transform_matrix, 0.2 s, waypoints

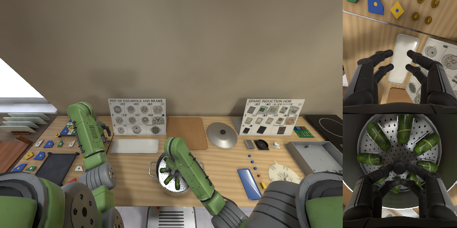R 308 -15 132, 0 0 -100, -83 55 0, 26, tips 18 -21 147, 18 21 147, -18 7 142, -18 -7 142. L 453 407 191, 0 0 -100, 98 21 0, 29, tips 19 22 146, 18 -23 146, -18 -22 146, -18 22 146. Base. Head 0 49. Camera 110 2 825, 65 0 -76, 0 -100 0
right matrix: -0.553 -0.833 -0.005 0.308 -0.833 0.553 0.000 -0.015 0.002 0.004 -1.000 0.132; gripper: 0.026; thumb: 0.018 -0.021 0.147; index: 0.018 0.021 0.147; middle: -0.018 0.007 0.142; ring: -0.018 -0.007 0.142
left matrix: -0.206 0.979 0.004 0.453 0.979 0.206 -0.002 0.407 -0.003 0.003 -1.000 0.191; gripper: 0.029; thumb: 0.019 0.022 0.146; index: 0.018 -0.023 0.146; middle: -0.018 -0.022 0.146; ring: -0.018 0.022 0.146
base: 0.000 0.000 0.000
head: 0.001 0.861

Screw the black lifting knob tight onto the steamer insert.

right matrix: -0.849 -0.529 -0.005 0.313 -0.529 0.849 0.001 -0.021 0.004 0.004 -1.000 0.131; gripper: 0.012; thumb: 0.018 -0.012 0.144; index: 0.018 0.009 0.143; middle: -0.018 0.011 0.144; ring: -0.018 -0.010 0.144
left matrix: -0.206 0.978 0.001 0.453 0.978 0.206 -0.001 0.407 -0.001 0.001 -1.000 0.191; index: 0.018 -0.022 0.146; ring: -0.018 0.021 0.146
head: -0.002 0.861
